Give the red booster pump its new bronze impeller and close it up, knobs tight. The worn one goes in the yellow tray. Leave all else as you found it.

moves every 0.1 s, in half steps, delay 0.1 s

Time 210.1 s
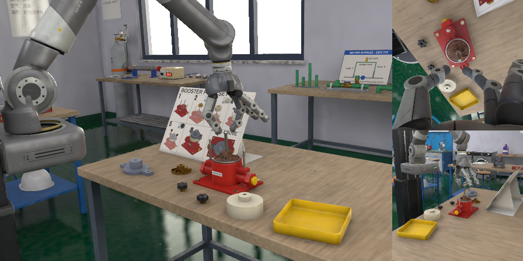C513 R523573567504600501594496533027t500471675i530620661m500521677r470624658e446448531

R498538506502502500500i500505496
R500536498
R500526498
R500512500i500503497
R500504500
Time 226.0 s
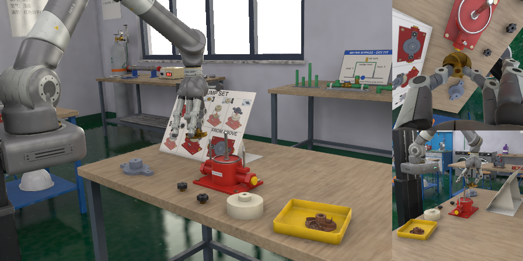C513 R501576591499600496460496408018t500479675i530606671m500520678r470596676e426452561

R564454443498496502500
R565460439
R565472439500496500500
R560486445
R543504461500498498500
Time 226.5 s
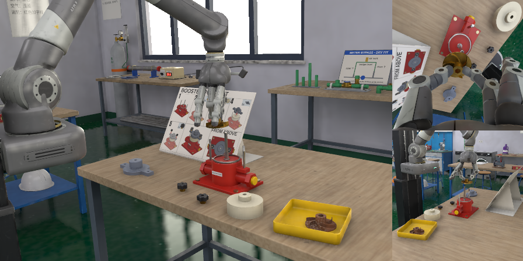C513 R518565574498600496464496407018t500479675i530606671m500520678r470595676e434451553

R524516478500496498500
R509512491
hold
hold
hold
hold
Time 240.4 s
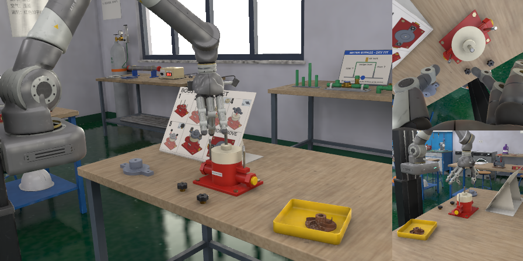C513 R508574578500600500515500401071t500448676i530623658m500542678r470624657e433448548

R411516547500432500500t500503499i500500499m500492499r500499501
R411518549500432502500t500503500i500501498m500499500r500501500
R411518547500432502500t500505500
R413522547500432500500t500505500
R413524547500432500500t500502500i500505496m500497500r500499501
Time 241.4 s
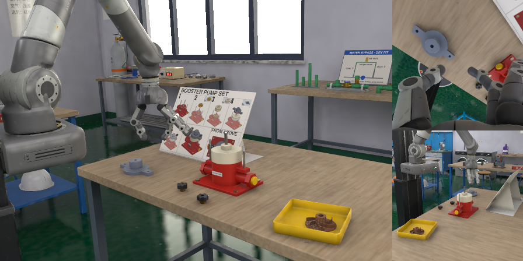C513 R459586605501600500600499494054t500459676i530622660m500536678r470623658e421444550

R427548540500432502500
R440552533502432500500i500501499
R461548521502432500500i500504497
R483538509500438502500
R496522502500462502500i500502498
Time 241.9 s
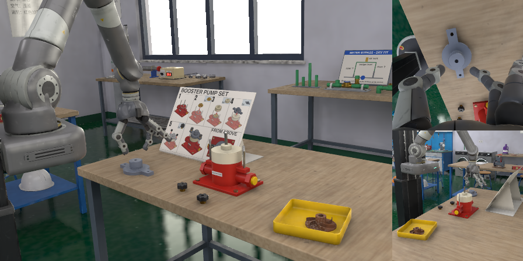C513 R442599614501600500581500558057t500458676i530623659m500539678r470625657e422450560

hold
hold
hold
hold
R500500500
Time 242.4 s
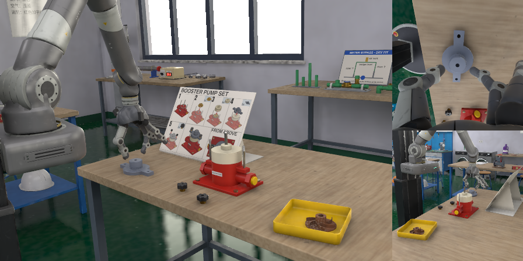C513 R441602615500600500570500571057t500458676i530625657m500539678r470625657e425452561

hold
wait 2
R500512500
R500524500
R500532500
R500534498
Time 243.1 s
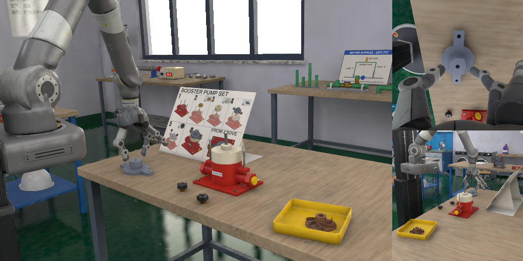C513 R441605615500600500571500571057t500458676i530625657m500539678r470625657e425453563

R500528498
R500520500
R500510500
hold
hold
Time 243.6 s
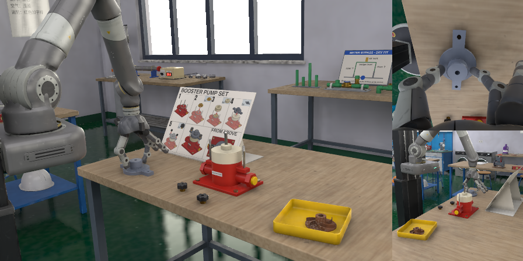C513 R441612615500600500571500571058t500458676i530625657m500539678r470625657e427457567

hold
Rt500504500m500496500
Rt500512500m500488500
Rt500512500
Rt500503499i500499501m500496499r500499501
Rt500507497i500495504m500487496r500495505
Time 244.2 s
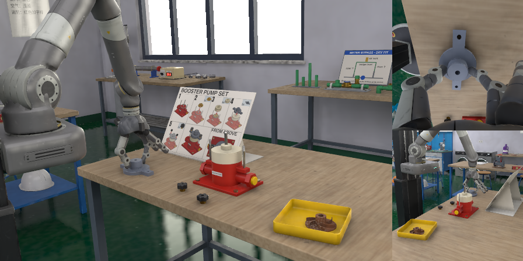C513 R441612615500600500571500571046t500464676i530625657m500534678r470625657e427457567

Rt500515495i500493506m500476492r500493506
R500498500t500518494i500493506m500471490r500493506
R500488500t500520494i500492506m500471490r500492506
R502474498i500492506m500471490r500492506
R519452490i500492506r500492506
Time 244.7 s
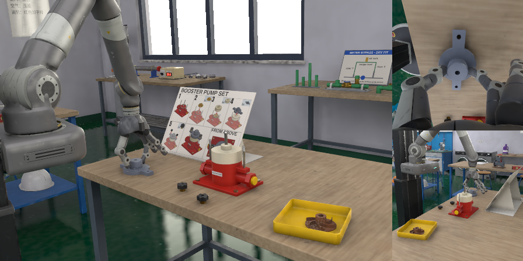C513 R441611615500600500571500571044t500465675i530617663m500532677r470617663e427457566

R540432479t500519495i500492505r500492505
R560426467i500492505r500492505
R571430462i500492504r500493504
R577436460500500500500i500492504r500493504
R581438458i500493504r500494503
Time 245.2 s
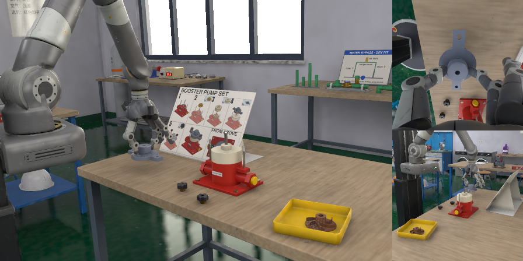C513 R453595608500600500571500571044t500465675i530605672m500532678r470605672e428448552

R583440456i500493503r500495502
R583442456
R583444456r500496502
R585446455
R585450455
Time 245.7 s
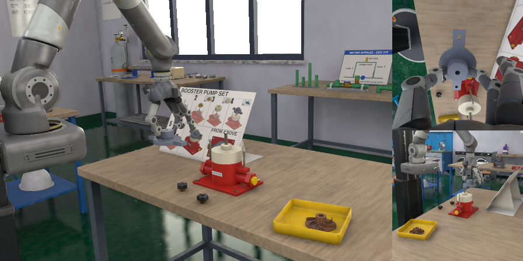C513 R476579596500600501571500571044t500465675i530595676m500532678r470598675e430443539

R587450455
R587452453
R589456451
R589462451
R589466453
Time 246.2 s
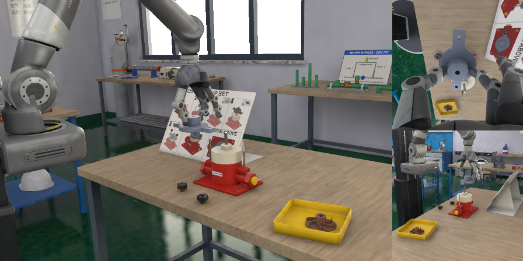C513 R500566582500600500571500571044t500465675i530595676m500532678r470595676e434442532

R589476453
R583490456
R558512469
R531524484
R510516495
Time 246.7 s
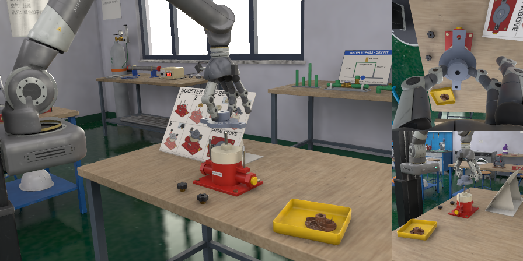C513 R522562570500600500571500571044t500465675i530595676m500532678r470595676e445447530

R502502500
hold
hold
R498502500
R496508500
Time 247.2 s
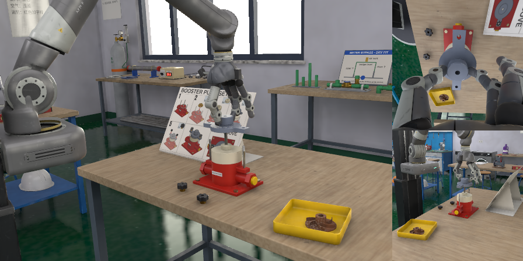C513 R523565570500600500571500571044t500465675i530595676m500532678r470595676e446448530

R498518500
R500526500
R500528500
R498526498
R498524498
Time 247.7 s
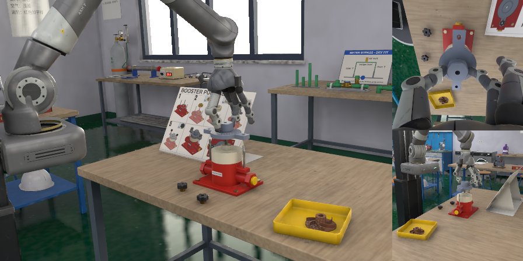C513 R523571570500600500571500571044t500465675i530595676m500532678r470595676e449450531

R500522500
R500522500
R498522500
R498522500
R500518500
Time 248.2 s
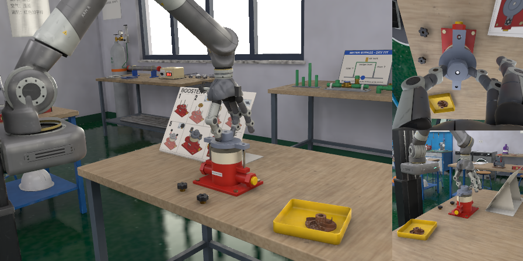C513 R523579570500600500571500571044t500465675i530595676m500532678r470595676e451452533

R500510500
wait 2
R500500500t500510498m500485496
Rt500499500m500499500
Rt500498500m500501500
Rt500497500m500502500
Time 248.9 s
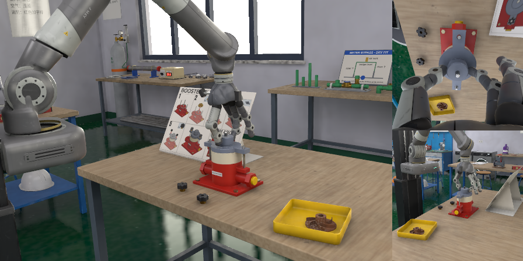C513 R523582570500600500571500571047t500464676i530595676m500534678r470595676e453453533

Rt500497500m500503500
Rt500496500i500508496m500505500r500508496
Rt500496500i500519490r500517491
Ri500520488r500517490
Ri500519488r500514490
Ri500513490r500507494
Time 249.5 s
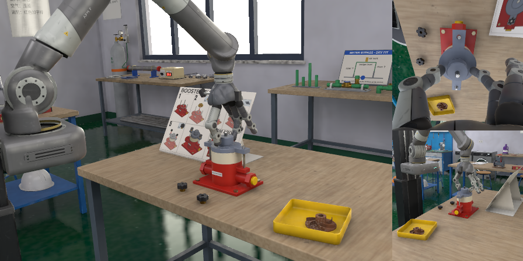C513 R523582570500600500571500571057t500459676i530613666m500539678r470611668e453453533

Rr500508494
Ri500504496
Ri500502498r500507494
Rr500505496
Ri500501499r500505496
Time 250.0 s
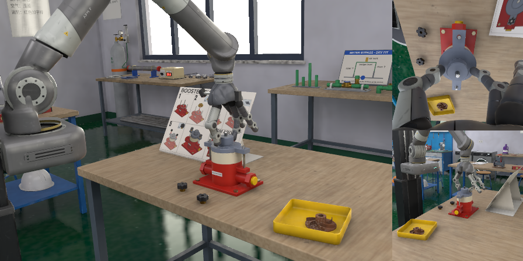C513 R523582570500600500571500571057t500459676i530623658m500539678r470617664e453453533

R500494500t500508500m500492500r500508493
R500484500t500502500m500497500
R498472500t500508499i500497503m500487498r500501499
R500464500t500505500i500501500m500495500r500503497
R490460495500490500500m500501500
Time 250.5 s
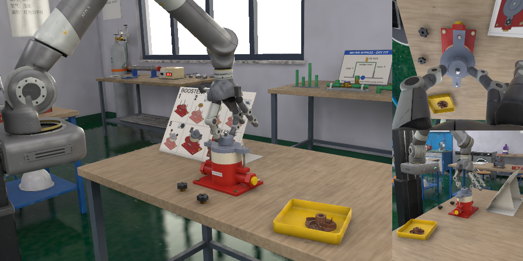C513 R523577570500600500571500571045t500464675i530623658m500532677r470621661e451452533

R469462490500470500500t500504501
R443470484500454500500t500503499i500499501m500494499
R422482476500450500500t500509497i500496504m500480495r500500499
R412502473498450500500t500501500i500499500m500496500r500504496
R412522473498452502500t500505500i500499500m500497500r500504497
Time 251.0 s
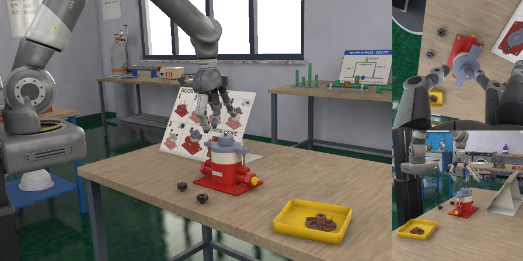C513 R509570566501600501542499591027t500471674i530623658m500522675r470619662e440444526

R418544476500452502500t500497502i500503497m500508503r500505496
R430564479500452502500t500498501r500505496
R444580482498452502500i500505496
R461588489500452500500i500505496
R473590492500452500500i500504496r500502498
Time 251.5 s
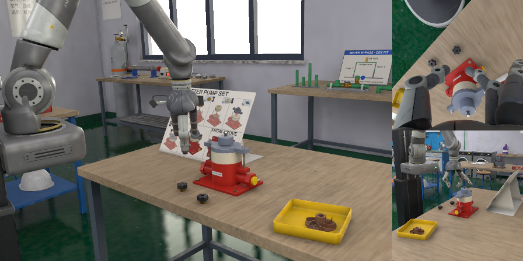C513 R489586560500600500495500600035t500470676i530622659m500528678r470623659e436441523

R482588495500450500500i500502498
R490574499500452500500i500502498
R496556498500452500500r500503497
R500534498502462498500
R500514500
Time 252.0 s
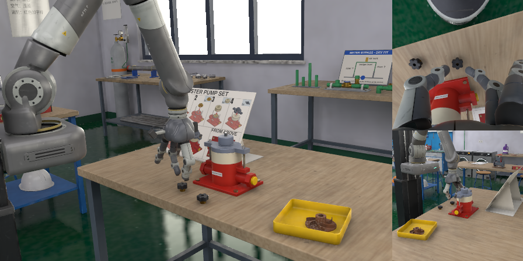C513 R486607559500600500450500587035t500470676i530622659m500528678r470623659e451450527

R498500500500498500500
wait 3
R500500500
hold
hold
R502520500
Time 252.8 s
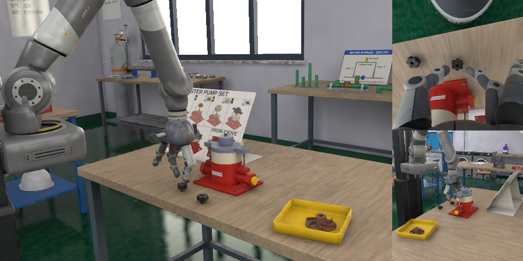C513 R486607559500600500447500585035t500470676i530622659m500528678r470622659e452451527

R502538500
R502540500i500503497
R500532500
R498516500
R500504500
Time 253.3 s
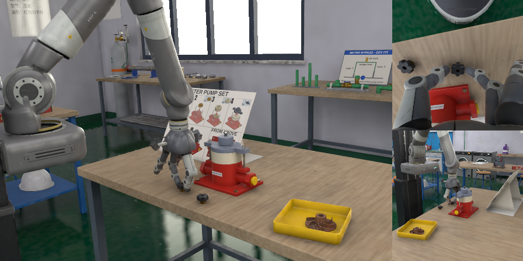C513 R486615559500600500447500585035t500470676i530622659m500528678r470622659e457456530

hold
hold
Rt500508500i500503498m500492500r500502498
Rt500501500m500497500
Rt500505499i500499500m500493498r500500499
Rt500501500i500501499m500498500r500503497
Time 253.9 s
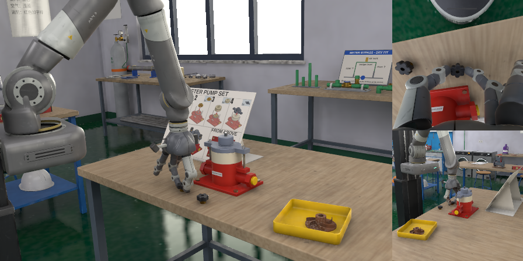C513 R486616559500600500447500585028t500473676i530623658m500524678r470622660e458456531

Rt500504499i500499501m500494498r500502498
Rt500507498i500495504m500490497r500500499
Rt500508498i500493506m500488496r500495504
Ri500492506r500493505
R500494500i500492506r500495504
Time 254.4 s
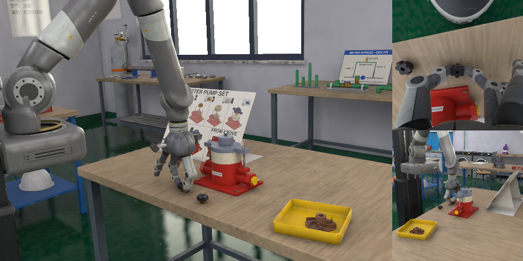C513 R486616559500600500447500585025t500474675i530619661m500523677r470616665e458456531

R500482500i500492506r500497502
R504458504500490500500i500492505
R511428511500472500500i500492505r500499500
R522410520500462500500i500492505
R535406533500460500500i500492505
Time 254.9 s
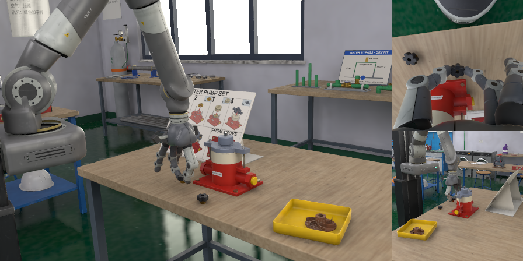C513 R487606560500600500439500579025t500474676i530607670m500523677r470606672e453451526

R546412545500460502500i500492504
R552418550500458502500
R554424554500458500500
R559430560500460500500i500497501
R557446558498460500500
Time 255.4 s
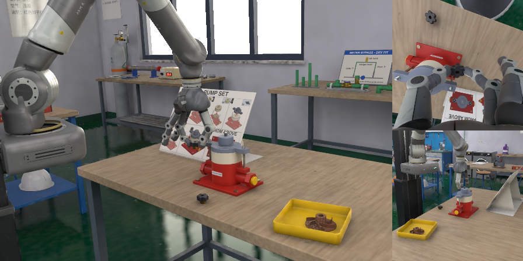C513 R499582572501600500413500549025t500474676i530597675m500523677r470602674e448447520

R550468548500458500500
R535490533500468500500
R515512515500486500500
R502518504
hold
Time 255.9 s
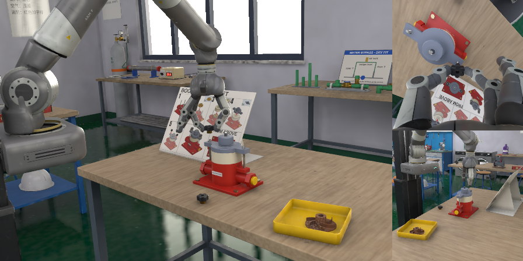C513 R510576583500600500402500521025t500474676i530595676m500523677r470602674e455452522

hold
hold
R500502500
R500506500
R498514500
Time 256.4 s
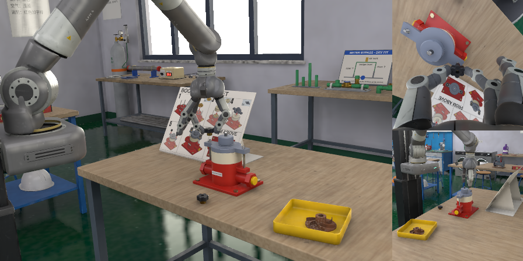C513 R510577583500600500402500521025t500474676i530595676m500523677r470602674e455452522

R498516500
R500516500
R500512500
R500510500
R500506500500524500500
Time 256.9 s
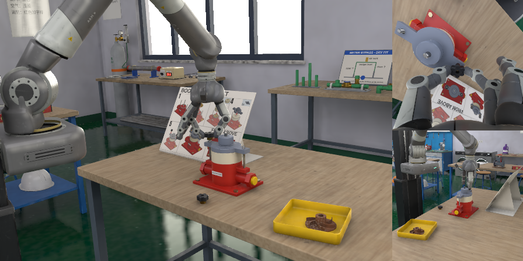C513 R510581582500600500402500521025t500474676i530595676m500523677r470602674e457454523

R500502500500566500500
R500502500500594500500
R500502500500604500500
R500502500500604500500
R500502500500602500500
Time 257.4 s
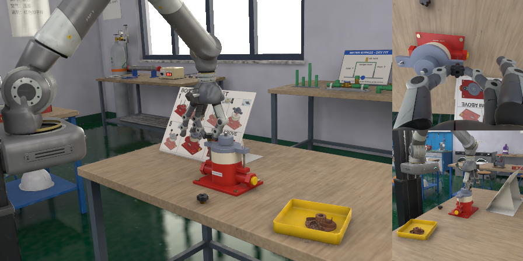C513 R510581583500600500434500575025t500474676i530595676m500523677r470602674e454453528

R500502500500602500500
R500502500500604500500
R498502500500604500500
R498502500500602500500
R498502500500602500500
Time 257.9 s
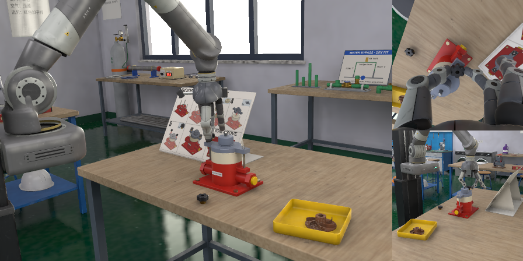C513 R510581583500600500528500596025t500474676i530595676m500523677r470602674e449451534

R498502500500602500500
R498502500500578500500
R498502500500536500500
hold
hold
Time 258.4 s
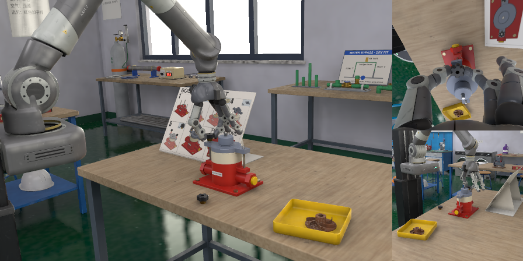C513 R510581582500600500587500550025t500475675i530595676m500523677r470602674e446451540

R500502500t500505498m500492498r500505497
R502502502t500502499m500497499r500502499
R506502506t500499500m500501500r500501500
R511502507t500498500m500502500r500499500
R515502509t500498500m500504500
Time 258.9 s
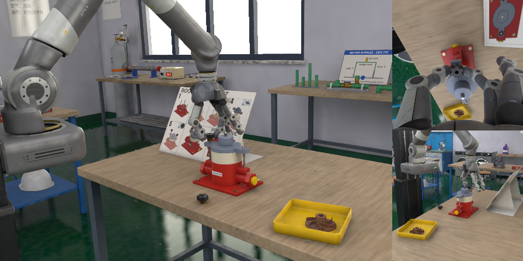C513 R511581583500600500587500550028t500472676i530595676m500523677r470602674e446451540

R517502513t500498500m500505500
R510502525t500495499i500514493m500508500r500512493
R505502538t500498499i500517491m500507500r500516489
R511502543i500517490
R521502537i500516489m500503501r500506496
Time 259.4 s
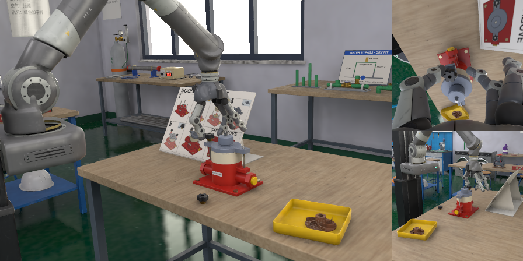C513 R513582589500600500587501550048t500460676i530608669m500531677r470612667e448454542

R532500522t500505499i500513490r500512490
R541500509t500506499i500509492
R545498490
R542500473t500506499
R531500458i500503497
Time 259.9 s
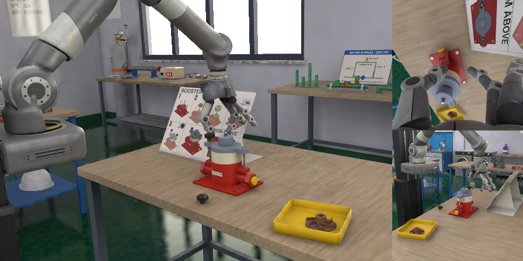C513 R521582593500600500587500549044t500466675i530619662m500534678r470624658e453459546

R514502453i500503497r500501499
R495504456t500496501i500506495
R479502463t500494502i500507494
R466502475t500492502
R457502491t500491502
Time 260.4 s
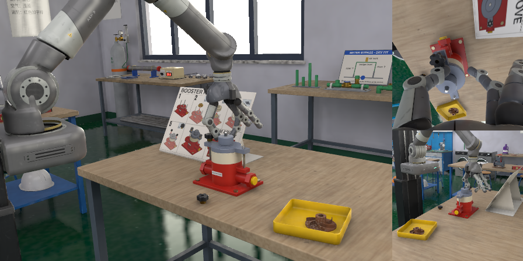C513 R522582582500600500587500550040t500470674i530623659m500534678r470625657e453456541

R455502510t500491502
R458500527t500492502
R471500540
R487500543
R505500540t500502500
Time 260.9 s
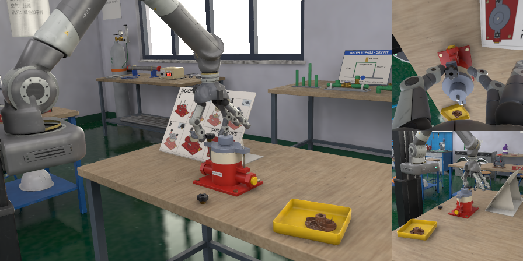C513 R513582586500600500587500550052t500458677i530625657m500534678r470625657e448453541

R519500535t500504499
R532500524t500506499
R537500511t500506499
R542500495t500507499
R542500477t500507498
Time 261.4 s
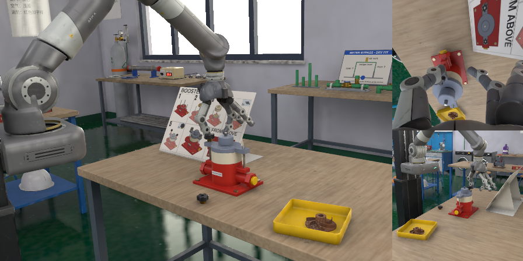C513 R518582594500600500587500550050t500461677i530625657m500534678r470625657e451458546

R535502459t500505499
R518502450t500501499
R496502454e502486470
R481502461t500495501
R470502470t500493502
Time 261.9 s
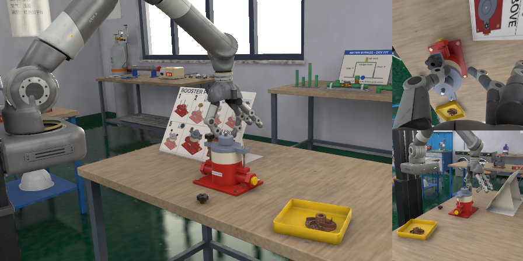C513 R524582584500600500587500550039t500472674i530625657m500534678r470625657e454458542

R459502487t500491502
R454502506t500490502
R454502524t500490502
R465500541
R481500544
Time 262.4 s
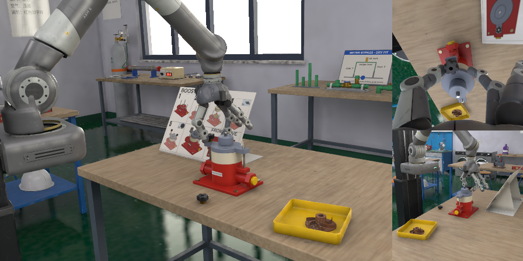C513 R514582583500600500587500550050t500460676i530625657m500534678r470625657e449453539

R501502540t500501500
R517500535t500503500
R530500526t500505500
R537500513t500506499
R540500497t500507499
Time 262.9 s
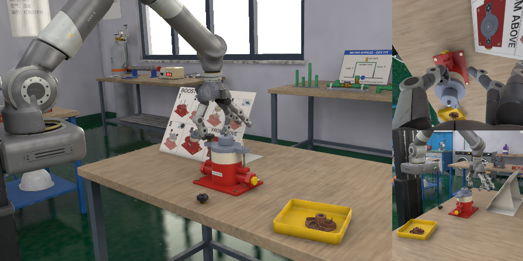C513 R516583593500600500587500550052t500458677i530625657m500534678r470625657e451457545

R542502479t500507499
R535502461t500505499
R520502452
R500502452
R483502459t500495501
